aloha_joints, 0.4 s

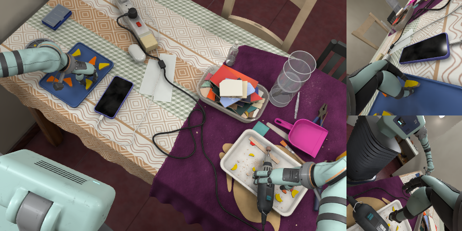R joints 101 69 -96 68 -61 103 40, 549 -276 171, 1 13 -99, -45 89 11, 61, tips 12 3 105, 18 76 105, 3 76 105. L joints 32 84 -35 100 98 -42 2, 514 388 15, 0 -1 -100, -88 48 0, 9, tips 13 -24 105, 12 -55 106, 6 -36 59. Torso joints 170. Base. Camera 126 -202 1155, 38 23 -90, 63 -77 7
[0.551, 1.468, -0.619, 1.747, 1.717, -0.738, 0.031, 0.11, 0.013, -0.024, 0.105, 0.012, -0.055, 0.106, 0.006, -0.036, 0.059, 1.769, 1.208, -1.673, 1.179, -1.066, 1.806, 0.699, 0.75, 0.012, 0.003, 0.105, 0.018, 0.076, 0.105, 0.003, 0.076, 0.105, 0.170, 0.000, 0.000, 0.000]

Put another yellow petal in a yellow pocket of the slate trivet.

[0.553, 1.480, -0.617, 1.754, 1.724, -0.747, 0.038, 0.00, 0.013, -0.029, 0.104, 0.013, -0.047, 0.104, 0.006, -0.036, 0.057, 1.770, 1.209, -1.672, 1.180, -1.066, 1.806, 0.699, 0.76, 0.012, 0.002, 0.105, 0.018, 0.077, 0.105, 0.004, 0.076, 0.105, 0.170, 0.000, 0.000, 0.000]
